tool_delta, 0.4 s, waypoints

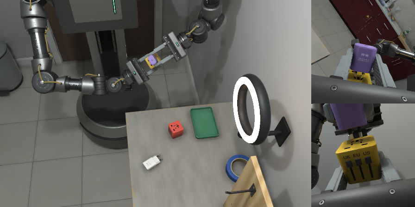R 2 960 911, 84 -47 29, 52 53 -67, 49. L -8 902 856, -85 31 -42, -53 -53 66, 37. Camera 1948, 0 82 58, 100 0 0

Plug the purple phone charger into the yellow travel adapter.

R500500500500500500490 L492500497500500500463
